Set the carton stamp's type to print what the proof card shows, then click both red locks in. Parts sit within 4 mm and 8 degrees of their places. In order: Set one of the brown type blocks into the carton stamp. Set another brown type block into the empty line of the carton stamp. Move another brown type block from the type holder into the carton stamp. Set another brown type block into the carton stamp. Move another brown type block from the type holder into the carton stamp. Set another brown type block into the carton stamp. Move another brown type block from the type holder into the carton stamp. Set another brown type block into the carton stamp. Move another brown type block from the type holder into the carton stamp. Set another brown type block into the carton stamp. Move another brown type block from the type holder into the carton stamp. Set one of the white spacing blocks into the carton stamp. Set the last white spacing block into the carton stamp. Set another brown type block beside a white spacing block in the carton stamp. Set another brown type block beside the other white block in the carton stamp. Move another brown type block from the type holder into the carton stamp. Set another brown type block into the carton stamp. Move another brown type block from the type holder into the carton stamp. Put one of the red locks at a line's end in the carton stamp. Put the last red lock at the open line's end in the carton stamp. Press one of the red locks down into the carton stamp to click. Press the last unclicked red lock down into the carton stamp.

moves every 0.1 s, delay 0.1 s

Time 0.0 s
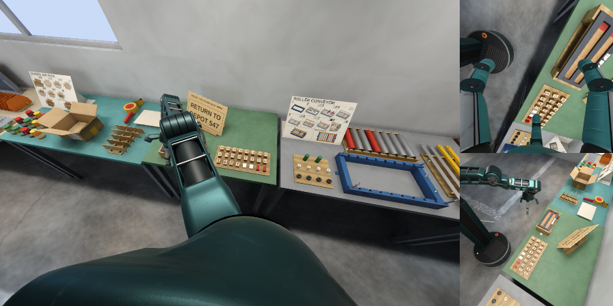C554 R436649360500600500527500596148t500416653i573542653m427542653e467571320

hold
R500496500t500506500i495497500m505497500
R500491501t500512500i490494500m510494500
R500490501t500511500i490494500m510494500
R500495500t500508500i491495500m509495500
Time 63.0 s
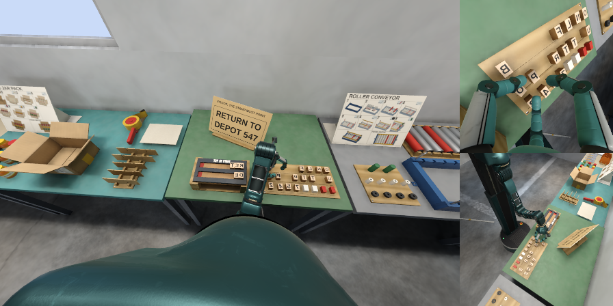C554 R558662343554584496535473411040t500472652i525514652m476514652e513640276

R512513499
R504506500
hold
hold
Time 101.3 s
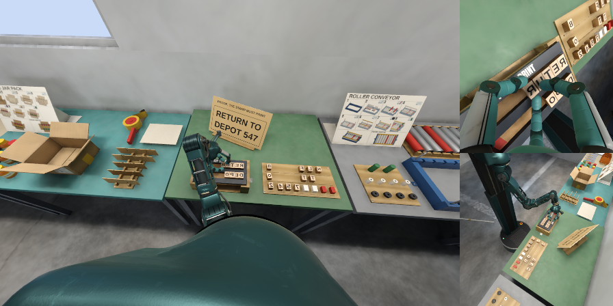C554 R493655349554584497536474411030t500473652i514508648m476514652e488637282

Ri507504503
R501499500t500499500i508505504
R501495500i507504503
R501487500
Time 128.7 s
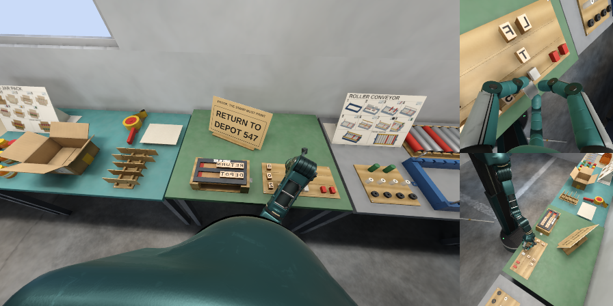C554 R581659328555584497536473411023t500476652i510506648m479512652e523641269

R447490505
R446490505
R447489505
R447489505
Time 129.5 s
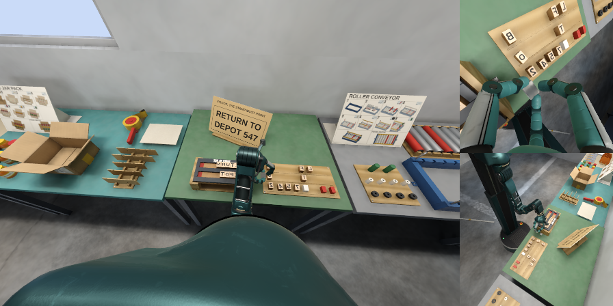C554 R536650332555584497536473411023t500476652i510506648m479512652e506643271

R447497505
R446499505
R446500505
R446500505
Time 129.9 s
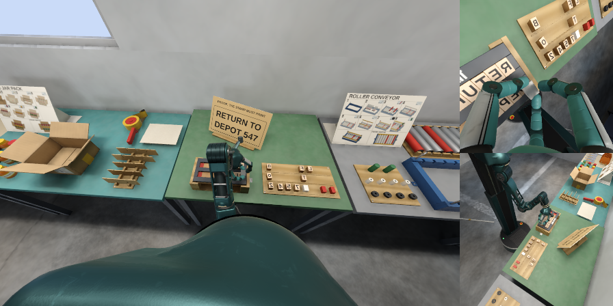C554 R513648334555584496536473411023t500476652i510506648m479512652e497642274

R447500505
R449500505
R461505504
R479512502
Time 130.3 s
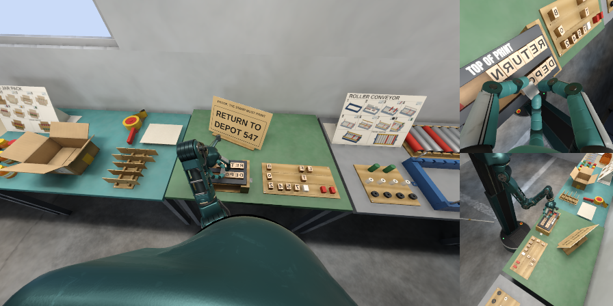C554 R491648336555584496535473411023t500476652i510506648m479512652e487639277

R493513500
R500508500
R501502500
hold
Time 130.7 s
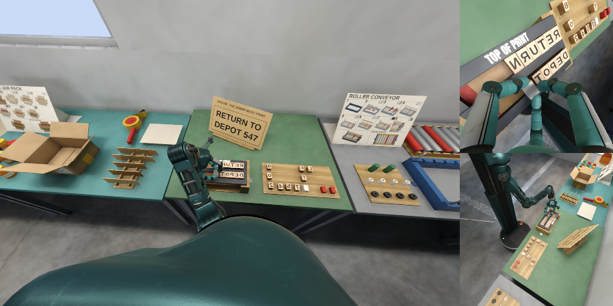C554 R485652336555584496536473411023t500476652i510506648m479512652e485639276

hold
R500501500500499500500
R501502499502496501500
R502503499502495501500
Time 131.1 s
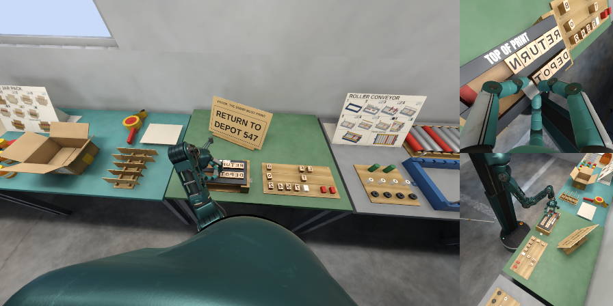C554 R485653336554584497536473411023t500476652i510506648m479512652e485639276

R503505499
R502506500
R502506500
R501504500
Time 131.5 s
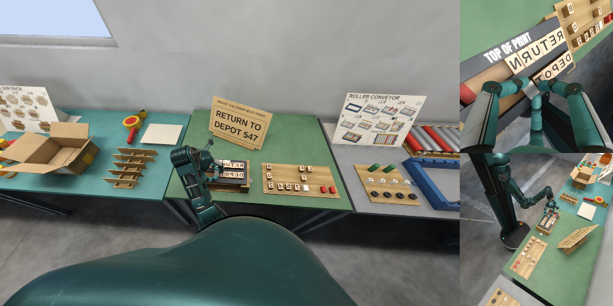C554 R486654336554584501540475412023t500476652i510506648m479512652e487640273

R502503500
R502501500
R502500499
hold
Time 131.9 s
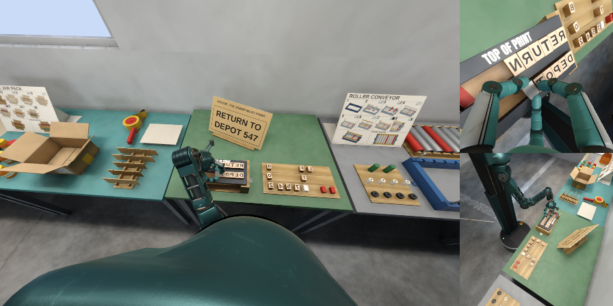C554 R486656336554584500540475412023t500476652i510506648m479512652e487641273

R501500500
hold
hold
hold
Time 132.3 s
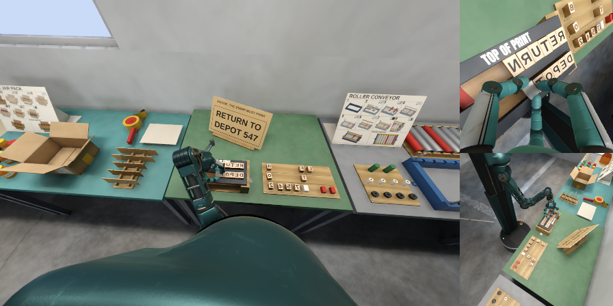C554 R487656336554584500540475412023t500476652i510506648m479512652e488641272

Rt500505498m505497498
Rt500499500m501500500
R500499499i501501500m499500500
Rt500499500i502501500m499501500
Rt500498500i503502501m498501500
Rt500498500m498501500
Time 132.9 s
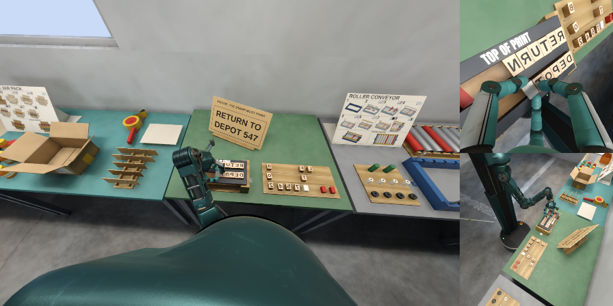C554 R487656336554584501540475412027t500474653i511506648m477513652e488641272

Rt500497499i502501500
Rt500498500i502501500
Rt500499500i504502501m501500500
Ri507504502m501500500
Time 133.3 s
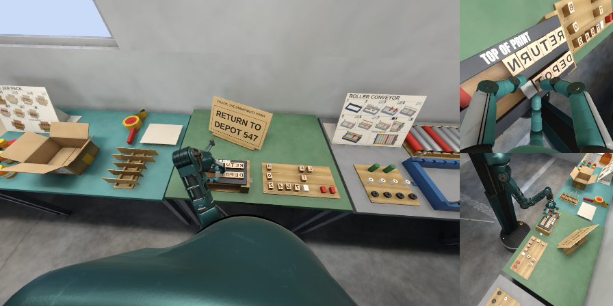C554 R487656336554584500540475412032t500471652i514508648m476514652e488641272

hold
hold
R501494500i502501501
R501485500
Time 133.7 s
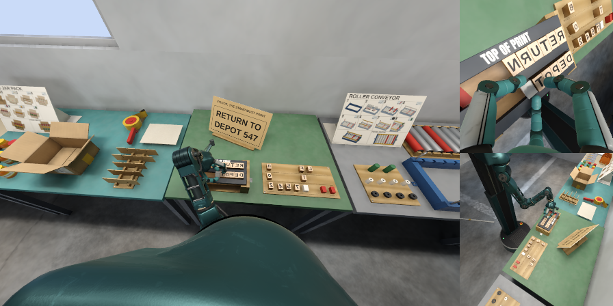C554 R487655336554584500540475412036t500471652i520512650m476514652e488641272

R512482499i502501501m499500500
R530486497500501500500i503502501
R546493496i503502501
R555497496
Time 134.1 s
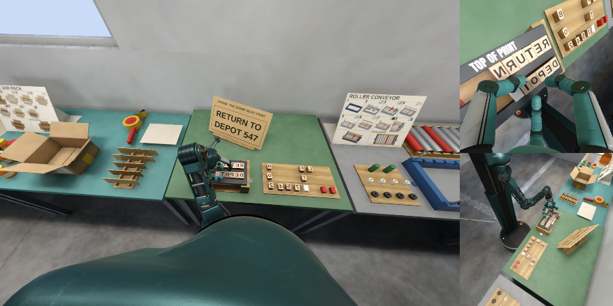C554 R495649335554584500540475412039t500471652i523513651m476514652e489640274

R557499495
R557500495499501499500i501501501
R556501495
R556503495
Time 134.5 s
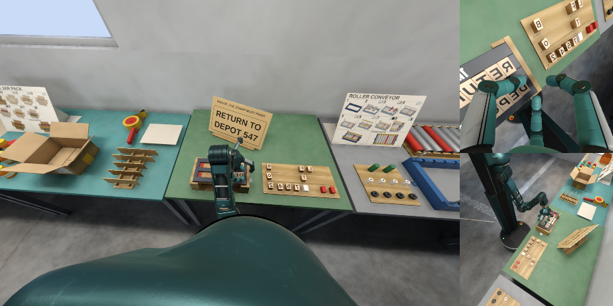C554 R519649333554584499539474412040t500471652i524514652m476514652e499642272

R556506495500501500500
R556509496
R555513496500501499500
R555514495
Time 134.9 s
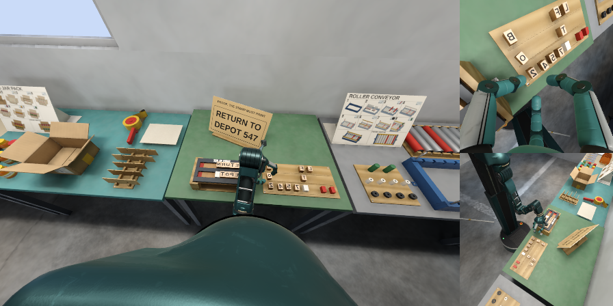C554 R543652331553585498538474411041t500471652i525514653m476514652e508643270

R555514495499501499500
R555514496
R554514496
R554514496
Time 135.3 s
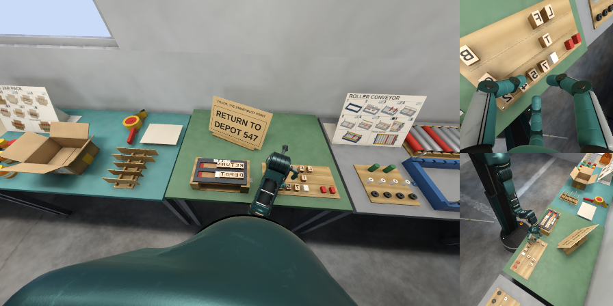C554 R566658329554584497537473411041t500471652i525514653m476514652e515643268

R554513496
R552513495500501499500
R542513496
R527513498
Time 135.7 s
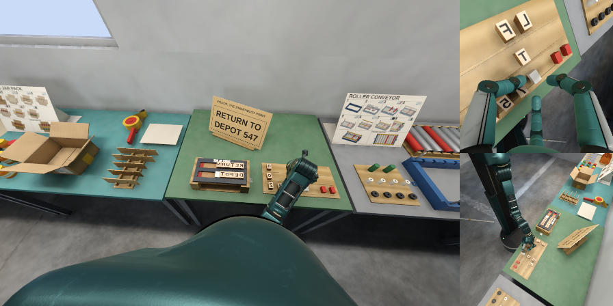C554 R589664327554584496536473411041t500471652i525514653m476514652e524641269

R513510499500500500500
R505505500
hold
hold
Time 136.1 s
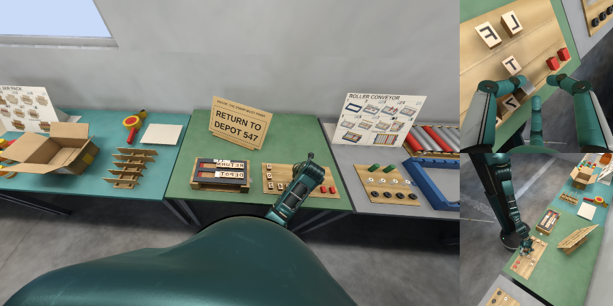C554 R594668327554584496536473411041t500471652i525514653m476514652e528640269

hold
R501504498
R502508497
R502511498
R501511499
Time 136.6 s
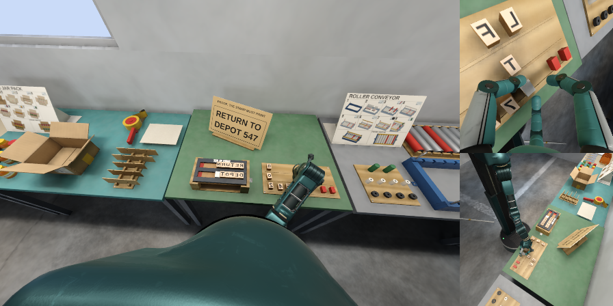C554 R595670326554584496536473411041t500471652i525514653m476514652e527640268

R500509499
R500505500
hold
hold
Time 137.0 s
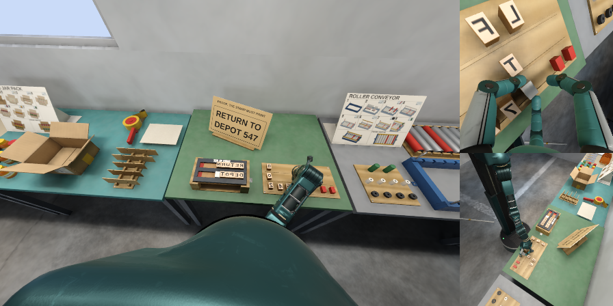C554 R595673326554584496535473411041t500471652i525514653m476514652e527641268

hold
Rt500505500i495497500m504498500
hold
Rt500505500i495497500m504498500
Rt500501499i498499499m502499499
Rt500504498i495497497m506496497
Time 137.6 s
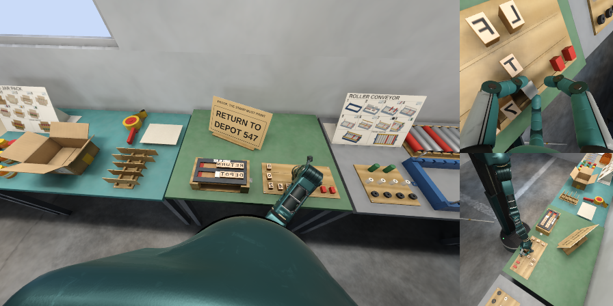C554 R595673326554584496536473411033t500475653i520512653m478513653e527641268

Rt500508496i492495495m510494495
Ri492495496m510494496
Rt500508497m510494496
hold
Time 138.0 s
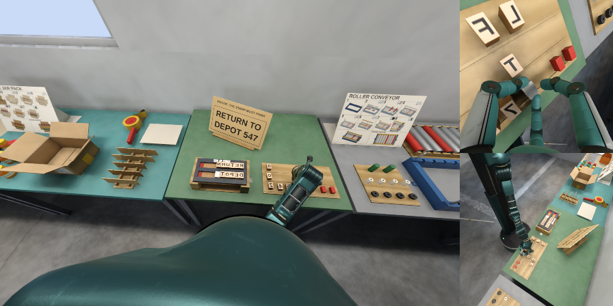C554 R595673326554584496536473411026t500476652i513507648m479512652e527641268

hold
R500495500
R500486500
R492478501
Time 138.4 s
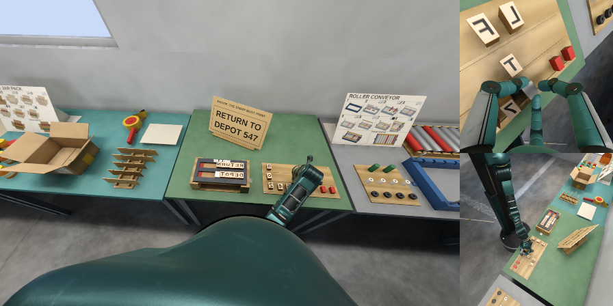C554 R595671326554584496536473411024t500476652i511506648m479512652e527640268

R477474504
R462476508
R451482510
R446486511
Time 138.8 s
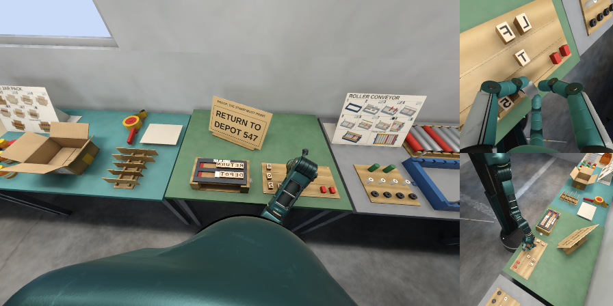C554 R584661329554584496536473411024t500476652i511506648m479512652e524641269

R445486512
R446487511
R446487511
R445487511
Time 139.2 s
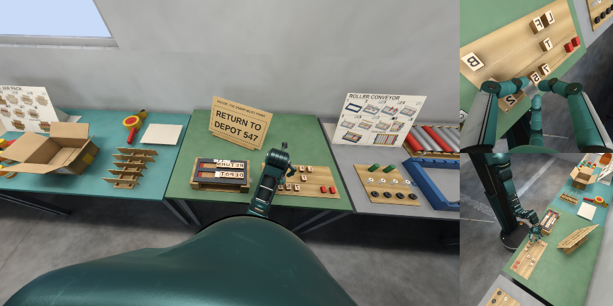C554 R560656333555584496536473411024t500476652i511506648m479512652e516642271

R445487512
R445487512
R445488512
R445492511
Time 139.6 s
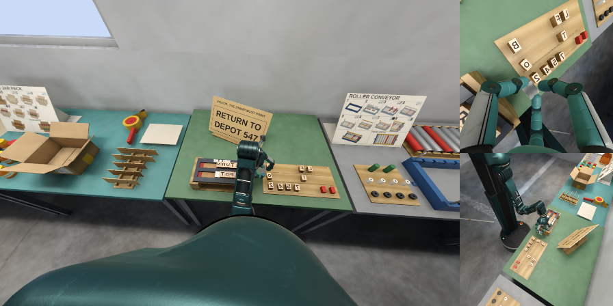C554 R537650338555584496535473411024t500476652i511506648m479512652e508641275

R444495511
R444498512
R444499512
R444500512
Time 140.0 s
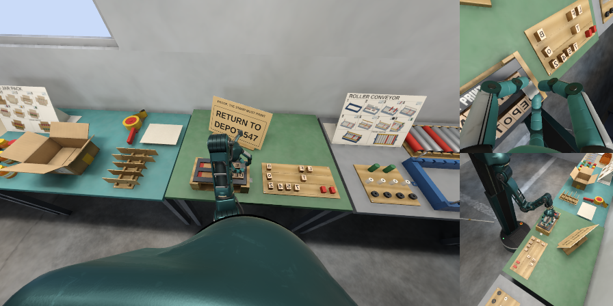C554 R513648343555584496535472411024t500476652i511506648m479512652e498639280

R444500512
R445500511
R446500510
R458504508
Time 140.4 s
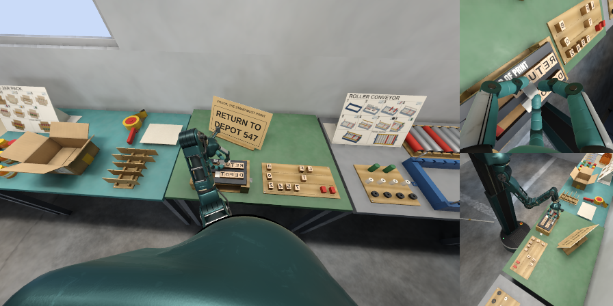C554 R490648348555584496535472411024t500476652i511506648m479512652e486635285

R477512505
R492514502
R499508500
hold
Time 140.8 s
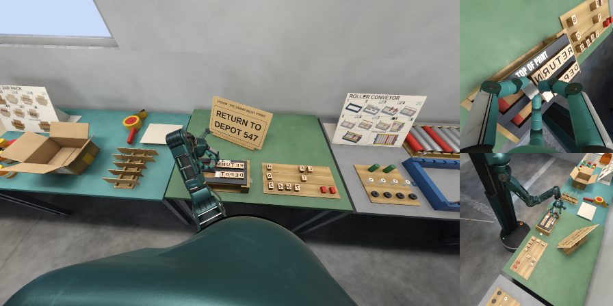C554 R480652350555584496535472411024t500476652i511506648m479512652e481633286

hold
hold
R500501500
R502503500500500501500
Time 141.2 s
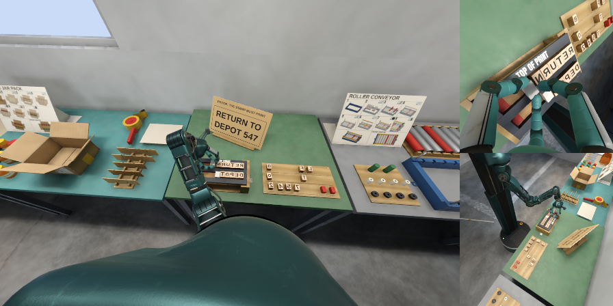C554 R480652349554584496536473411024t500476652i511506648m479512652e481633286

R503504500
R503505500
R502505500
R501505499
